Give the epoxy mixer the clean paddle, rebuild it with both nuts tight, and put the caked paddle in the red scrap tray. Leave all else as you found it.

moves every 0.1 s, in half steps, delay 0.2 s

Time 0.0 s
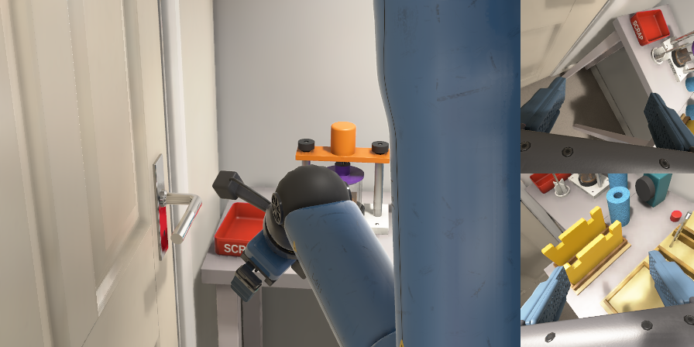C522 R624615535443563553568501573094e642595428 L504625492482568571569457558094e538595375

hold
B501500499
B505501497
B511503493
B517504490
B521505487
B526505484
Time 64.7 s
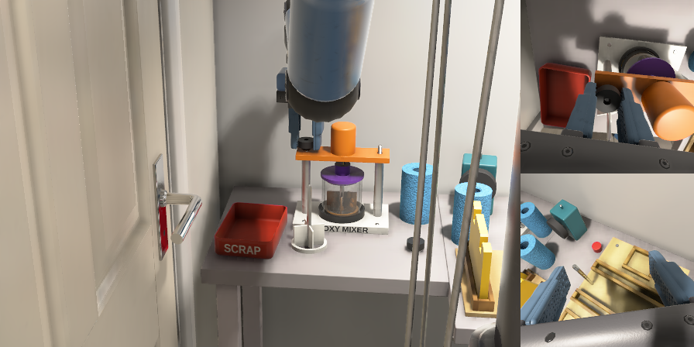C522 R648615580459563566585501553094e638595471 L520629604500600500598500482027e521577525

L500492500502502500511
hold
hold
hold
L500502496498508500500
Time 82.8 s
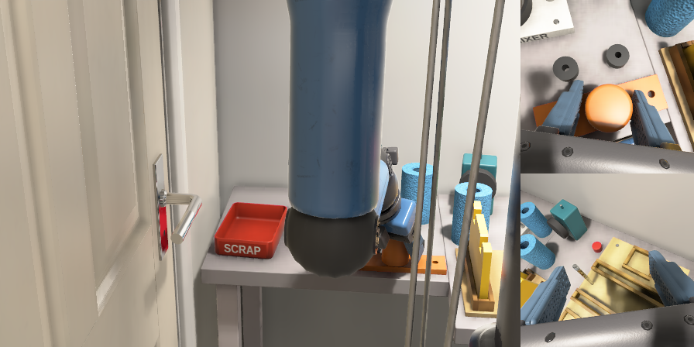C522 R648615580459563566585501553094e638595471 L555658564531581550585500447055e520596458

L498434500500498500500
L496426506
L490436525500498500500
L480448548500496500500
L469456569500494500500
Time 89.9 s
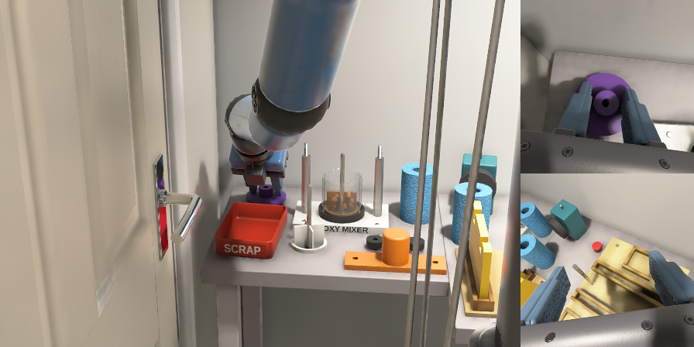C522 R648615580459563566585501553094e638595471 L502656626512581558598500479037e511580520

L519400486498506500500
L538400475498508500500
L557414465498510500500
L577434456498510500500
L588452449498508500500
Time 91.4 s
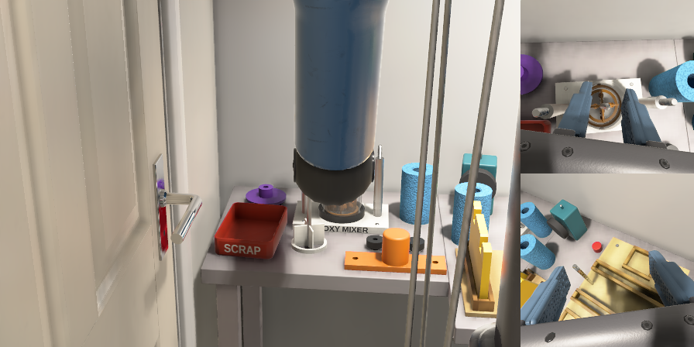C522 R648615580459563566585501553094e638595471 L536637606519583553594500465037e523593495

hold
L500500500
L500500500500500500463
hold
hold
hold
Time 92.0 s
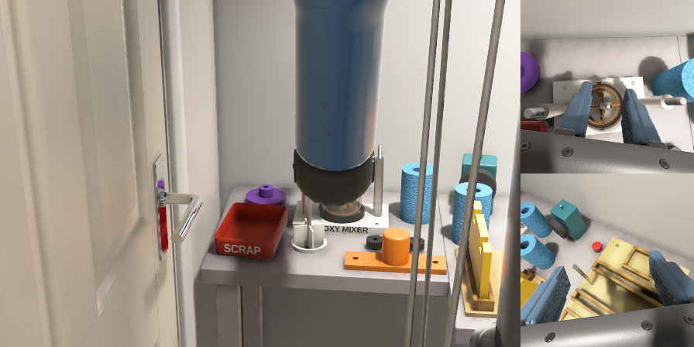C522 R648615580459563566585501553094e638595471 L536638605519582553594500465037e523593494

hold
hold
hold
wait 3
L500476500
L500452500
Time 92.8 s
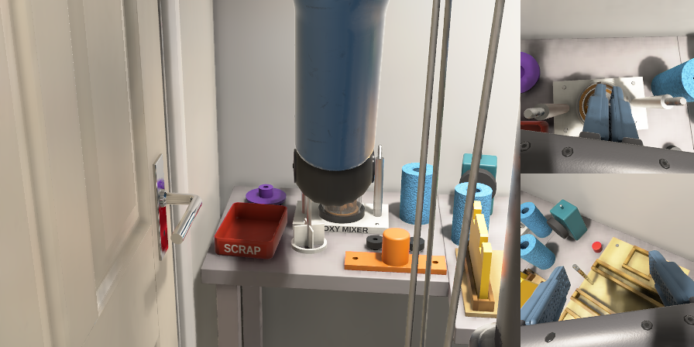C522 R648615580459563566585501553094e638595471 L536638605519583553594500465007e523593494

L500436500
L500428498
L500420500500498500500
L498414500498494500500
L488404497498488500500
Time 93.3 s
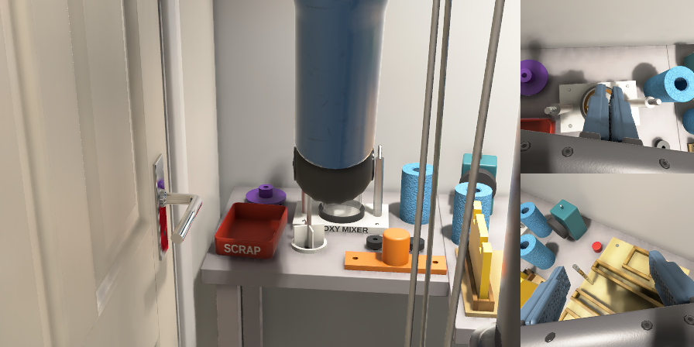C522 R648615580459563566585501553094e638595471 L536623605519582553594500466007e523592497

L473402490498480500500
L442430477498476500500
L413468463500476500500
L398508458500478500500
L400538458500480500500
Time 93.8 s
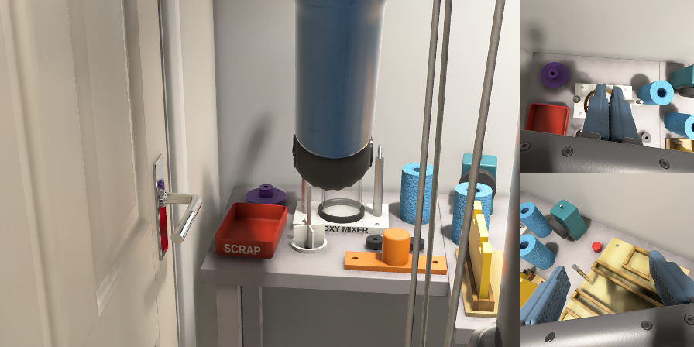C522 R649615580459563566585501553094e638595471 L527601602511583554598500481007e521591499

L405556459500482500500
L413564463500482502500
L430576471500482502500
L448588478502482500500
L471578486502486500500
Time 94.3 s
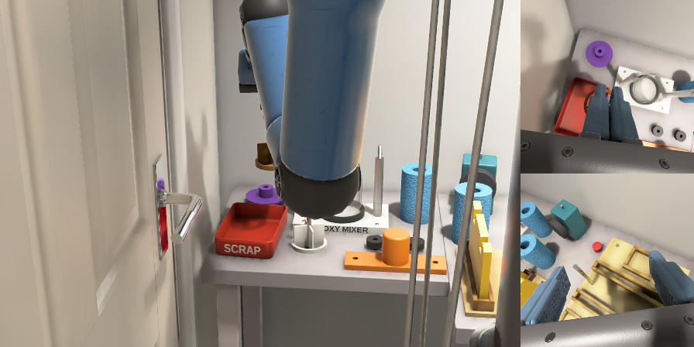C522 R648615580459563566585501553094e638595471 L501614591501583556600500499007e518595485

L490556495502492502500
L496528498500496502500
L500508498
hold
hold
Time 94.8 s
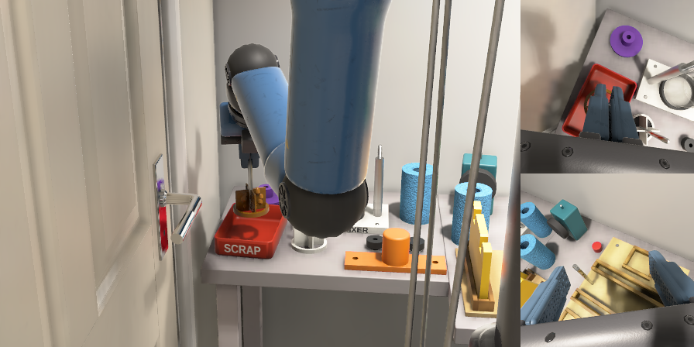C522 R648615580459563566585501553094e638595471 L495629588495583556600500508007e519596480

L504514500
L508532499
L506546498
L502548498
L500538500
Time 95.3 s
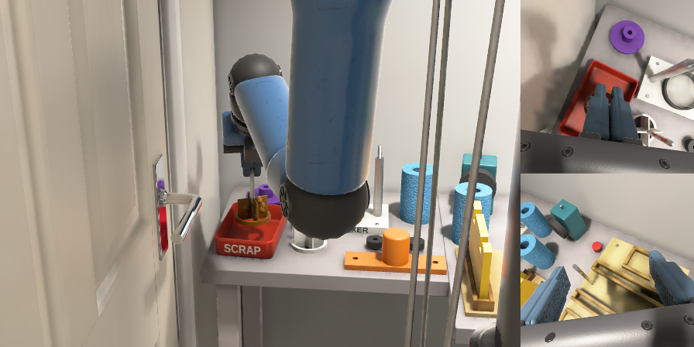C522 R648615580459563566585501553094e638595471 L497636588495583556600500508007e520596479

L500526500
L500512500
hold
hold
L500502498500500498525
hold
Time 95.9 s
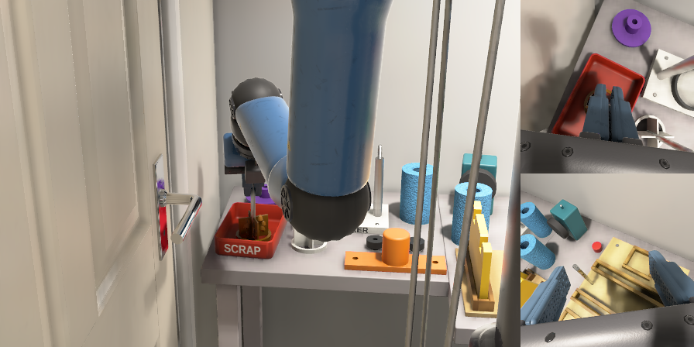C522 R648615580459563566585501553094e638595471 L497642588495583556600500508007e520596478

hold
hold
hold
hold
hold
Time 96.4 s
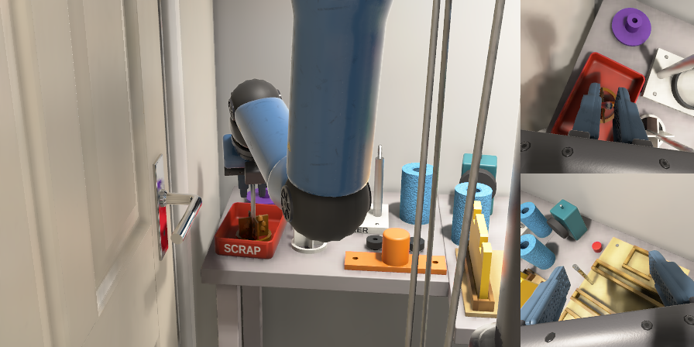C522 R648615580459563566585501553094e638595471 L497642588496583556600500508032e520596478

hold
L500488500
L500468500
L502448500500502500500
L506436500500508500500
L522444494498518500500
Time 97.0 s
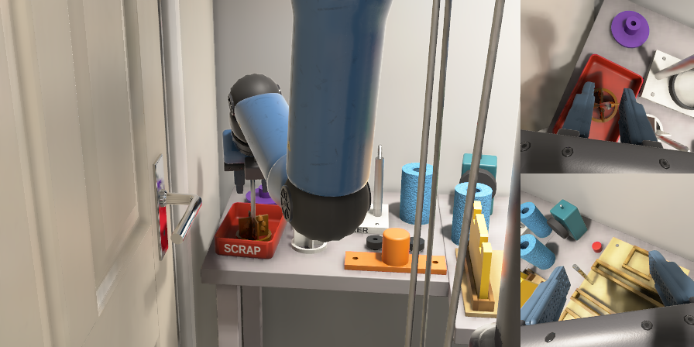C522 R648615580459563566585501553094e638595471 L497637588496583556600499508032e520596478

L545468488496526500500
L569492485496534500500
L589508479498538500500
L585512479500534500500
L563510483502526500500
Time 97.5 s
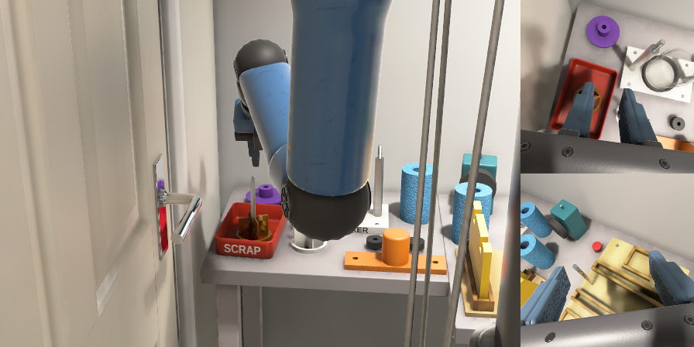C522 R648615580459563566585501553094e638595471 L509628585508584554599500485032e521596477

L539506489502516498500
hold
L502500500
L498500500500500500500
L500500500
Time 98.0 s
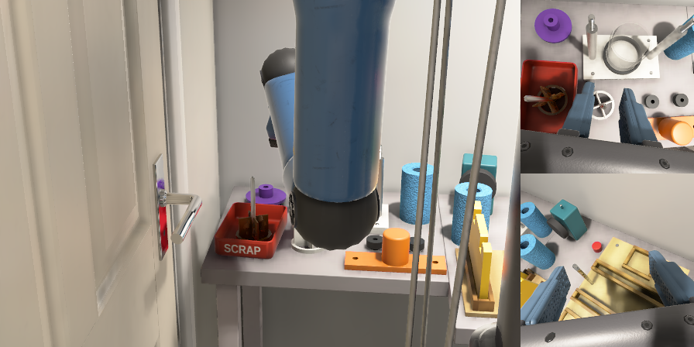C522 R648615580459563566585501553094e638595471 L521630582517583552595500469032e522597474

L500506500
L502520498
L502534498
L500540498
L500540498
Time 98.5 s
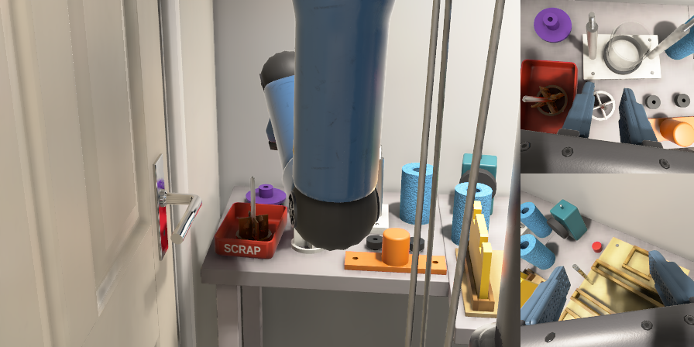C522 R648615580459563566585501553094e638595471 L521633582517583552595500469032e522597473

L500538500
L500526500
L500510500
L500502498
hold
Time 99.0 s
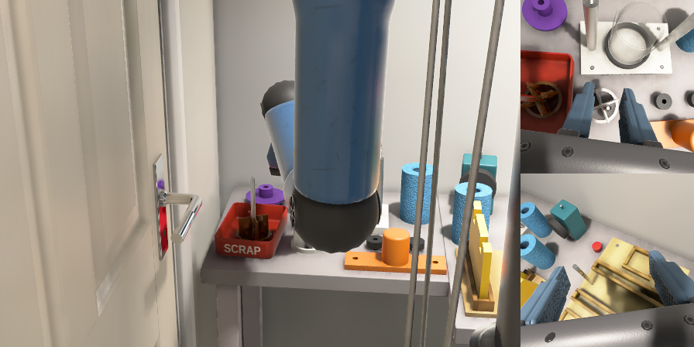C522 R648615580459563566585501553094e638595471 L521642582517583552595500469032e522597472

hold
L500500500500500500468
hold
hold
hold
hold
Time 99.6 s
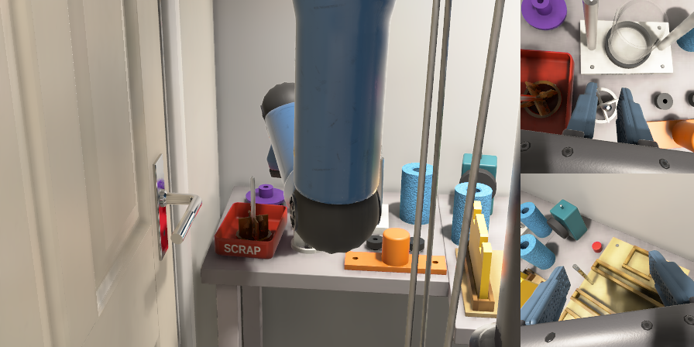C522 R648615580459563566585501553094e638595471 L521643582517583552595500469012e522597472

hold
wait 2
L500478500
L500454500500502500500
L502430502500504500500
L507412509500506500500
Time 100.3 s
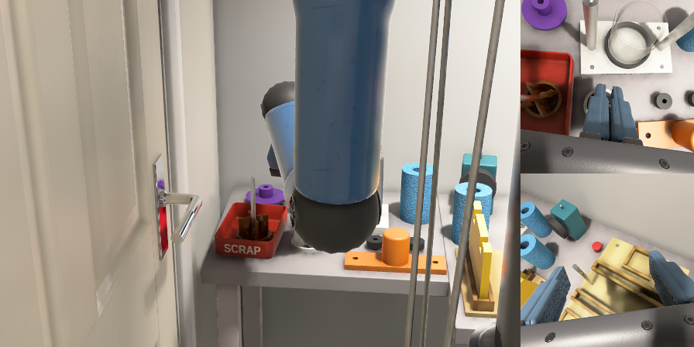C522 R648615580459563566585501553094e638595471 L521639582517583552595500469006e522597472

L518408529498508500500
L532418548498508500500
L546440569500508500500
L552464580500508500500
L550484576500506500500
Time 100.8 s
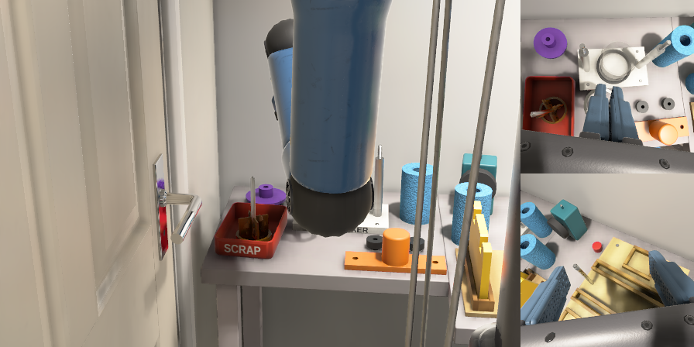C522 R648615580459563566585501552094e638595471 L526617589520584551593500463006e521595487

L541498561502506500500
L523518536
L509532511
L500526500
L498510498500502500500
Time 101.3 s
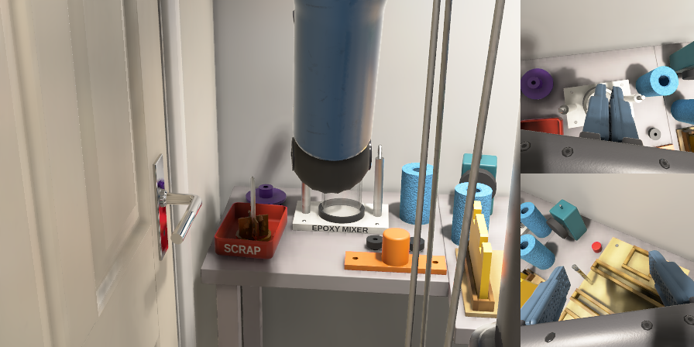C522 R649615580459563566585501552094e638595471 L537617606523584550591500458006e523591500

hold
L500498500
hold
L500504500
L500510500
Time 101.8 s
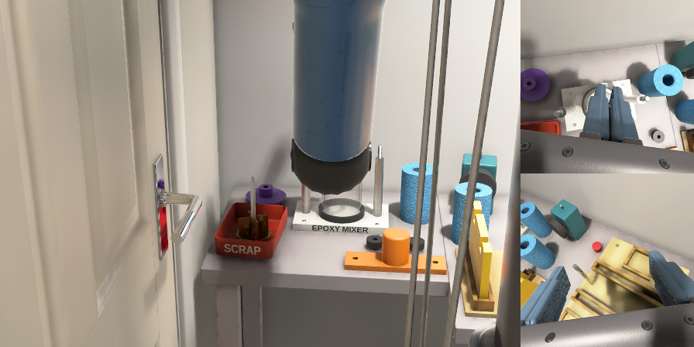C522 R648615580459563566585501553094e638595471 L537619606523584550590500457006e523591499

L500512498
L500512498
hold
hold
hold
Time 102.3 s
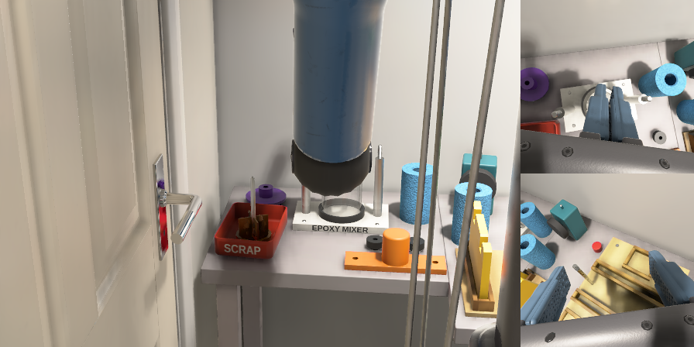C522 R648615580459563566585501553094e638595471 L537622605523584550590500457006e523592499

L500516500
L500532500
L500542500
L500546500
L500546498
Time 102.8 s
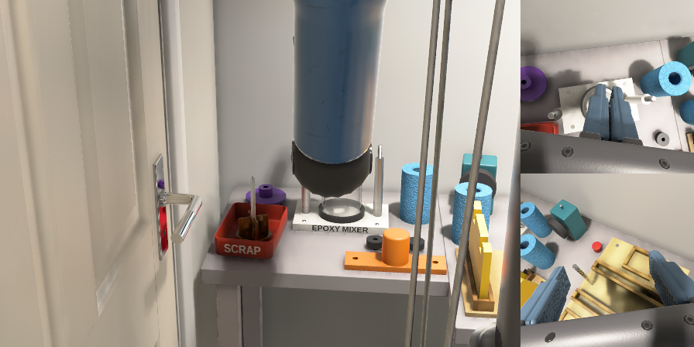C522 R648615580459563566585501553094e638595471 L537627606523584550590500457006e523592498

L500542498
L500530498
L500520500
hold
hold
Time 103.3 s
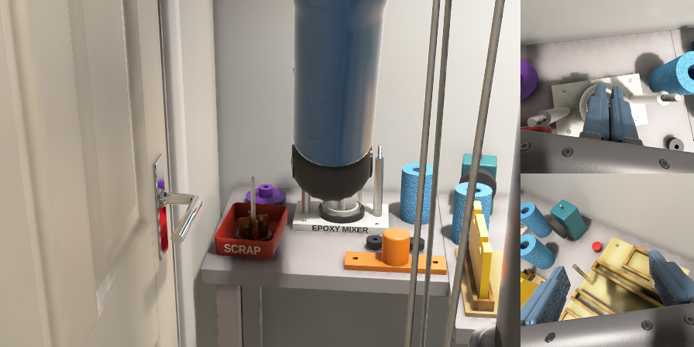C522 R648615580459563566585501553094e638595471 L537638606523584550590500457006e523592497

hold
L500502498500500500536
hold
hold
L500502500
hold
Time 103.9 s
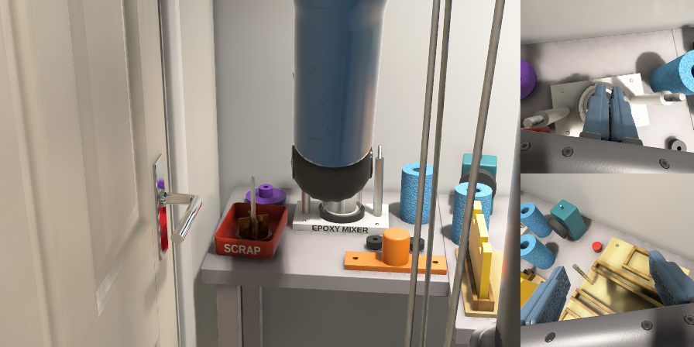C522 R648615580459563566585501553094e638595471 L537638606523583550591500457006e523592496

hold
hold
hold
L500486500
L500464500
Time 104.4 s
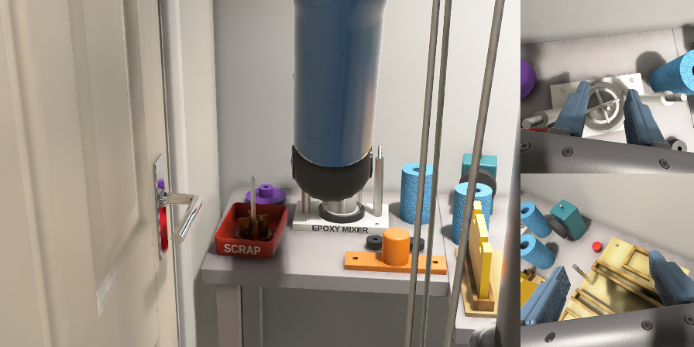C522 R648615580459563566585501553094e638595471 L537639606523583550590500457042e523592496

L496446500500498500500
L492434503500496500500
L477446514500494500500
L452480530500492500500
L431510544502490500500
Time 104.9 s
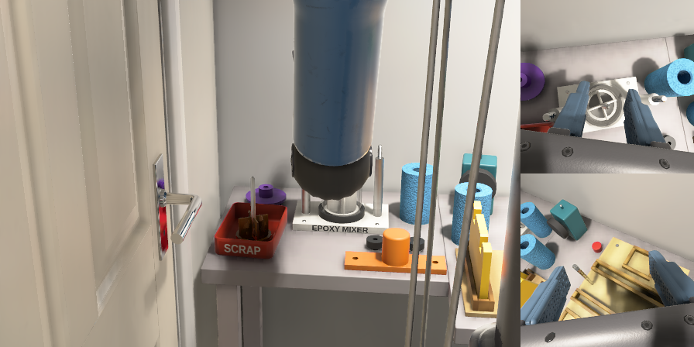C522 R648615580459563566585501553094e638595471 L535626606522583551591500459042e522592499

L416524553502488500500
L408532555502488500500
L410538553504488500500
L421550546504486500500
L439570535504486500500
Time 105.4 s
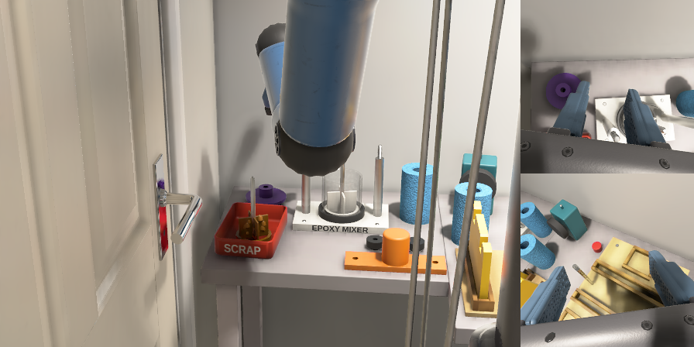C522 R648615580459563566585501553094e638595471 L514631619518583554595500469042e515586510

L462574521504488500500
L483562509502490500500
L494538504502494500500
L500516500
hold
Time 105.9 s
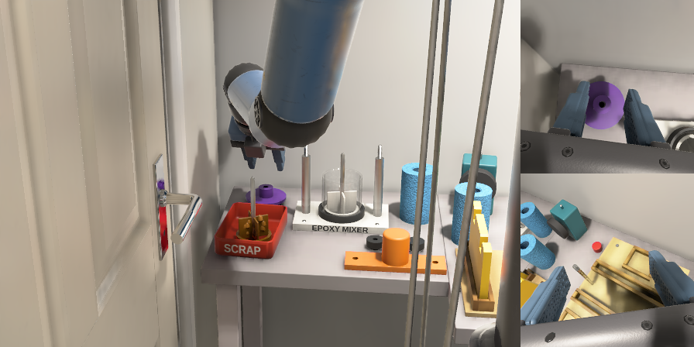C522 R648615580459563566585501552094e638595471 L502648627512581557598500479042e512582517

hold
hold
L500518500
L500536500
L500540500
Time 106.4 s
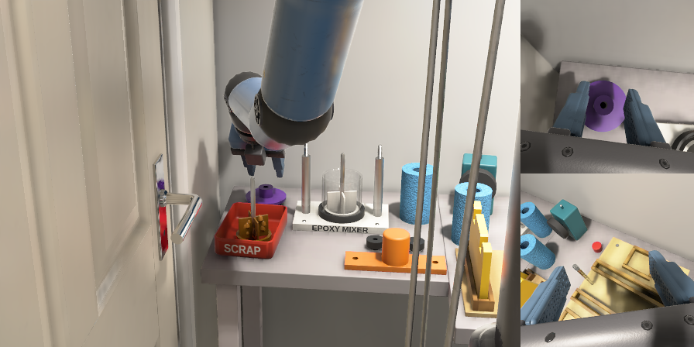C522 R648615580459563566585501553094e638595471 L502649627512581558598500479042e512581517

L500536498
L500522498
hold
hold
L500500498
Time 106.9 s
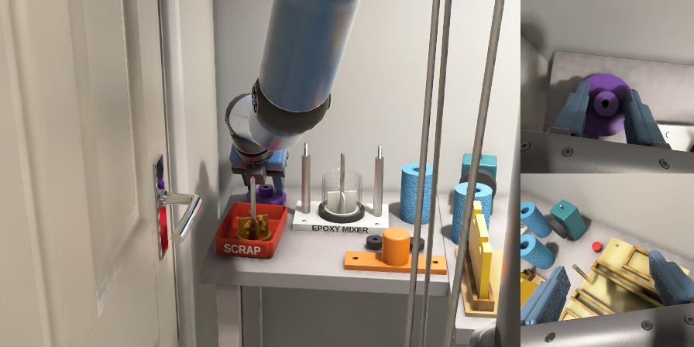C522 R648615580459563566585501553094e638595471 L502658627512581558598500479042e511579521

L500500498500500500494
hold
hold
L500500500500500500494
hold
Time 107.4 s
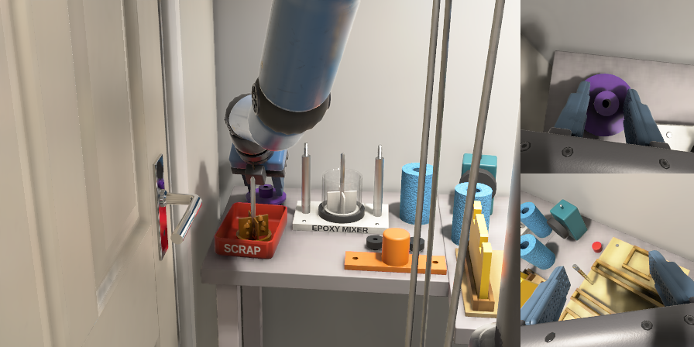C522 R648615580459563566585501553094e638595471 L502658626512581558598500479036e511579520

L500498500500500500494
hold
L500500500500500500494
hold
L500498500
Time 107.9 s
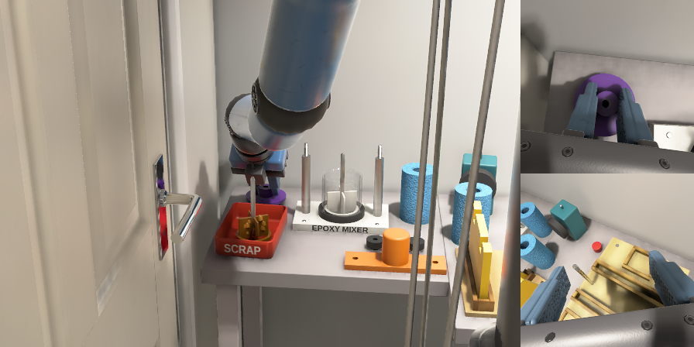C522 R648615580459563566585501553094e638595471 L502658626512581558598500479026e511579521

hold
hold
L500480500
L500456500
L500428500
L502408498
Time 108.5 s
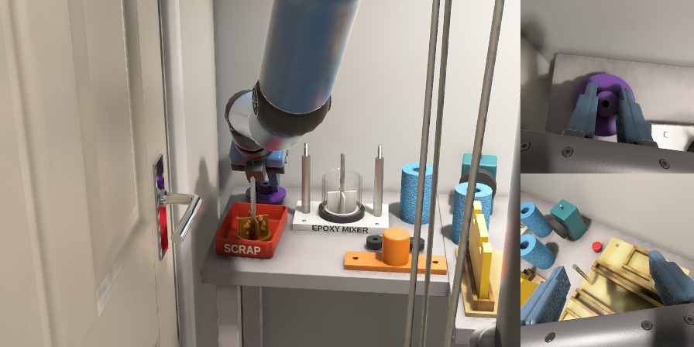C522 R648615580459563566585501553094e638595471 L502653627512581558598500480026e512581518

L506398496
L513396491500502500500
L531404482498506500500
L550416470498510500500
L569434458500514500500
